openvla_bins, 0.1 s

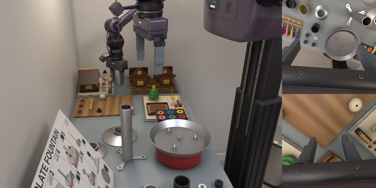R -121 -65 1412, 1 90 43, -78 -26 57, 48. L 21 -84 723, 1 90 43, -36 -40 84, 110. Base. Camera 665, 0 -90 -43

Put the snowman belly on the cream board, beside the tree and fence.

110 133 131 127 112 121 112 128 128 128 128 128 128 255 128 128 128
